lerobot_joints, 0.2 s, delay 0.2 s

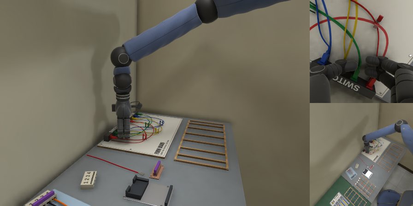R joints 82 55 -113 80 -62 -5 12, 759 -580 24, 0 -8 -100, -24 97 -8, 16, tips 0 -20 158, 15 18 160, -15 19 160. Torso joints 862. Base. Camera 538 330 446, 9 -96 -27, -99 -10 4
{"j1.pos": 81.6, "j2.pos": 55.4, "j3.pos": -113.1, "j4.pos": 80.3, "j5.pos": -61.9, "j6.pos": -4.5, "j7.pos": 12.1, "grip.pos": 10, "thumb_x.pos": 0.0, "thumb_y.pos": -19.9, "thumb_z.pos": 158.3, "index_x.pos": 15.2, "index_y.pos": 18.5, "index_z.pos": 159.9, "middle_x.pos": -15.2, "middle_y.pos": 18.6, "middle_z.pos": 159.9, "t1.pos": 861.7, "forward.pos": 0.0, "left.pos": 0.0, "turn_left.pos": 0.0}

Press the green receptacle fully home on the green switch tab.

{"j1.pos": 81.6, "j2.pos": 55.5, "j3.pos": -113.0, "j4.pos": 80.2, "j5.pos": -61.8, "j6.pos": -4.5, "j7.pos": 12.0, "grip.pos": 11, "thumb_x.pos": 0.0, "thumb_y.pos": -20.4, "thumb_z.pos": 158.4, "index_x.pos": 15.2, "index_y.pos": 18.6, "index_z.pos": 159.9, "middle_x.pos": -15.2, "middle_y.pos": 18.9, "middle_z.pos": 160.3, "t1.pos": 861.6, "forward.pos": 0.0, "left.pos": -0.1, "turn_left.pos": 0.0}
